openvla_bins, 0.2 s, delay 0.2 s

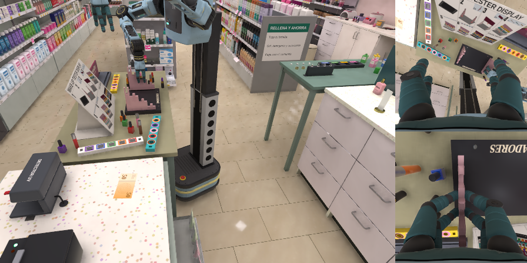R -365 -334 1516, -2 82 57, 17 56 -81, 3, tips 19 -9 130, 19 10 131, -19 10 131, -19 -9 130. L -415 -470 1033, -2 81 58, -52 -51 69, 112, tips 19 66 131, 19 -66 131, -19 -66 131, -19 66 131. Base. Camera 1610, 3 -81 -58

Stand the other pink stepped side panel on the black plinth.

128 131 131 128 128 128 0 128 128 128 128 128 128 128 128 128 128 128 128 128 128 128 128 128 128 255 128 128 128 128 128 128 128 128 128 128 128 128 128 128 128
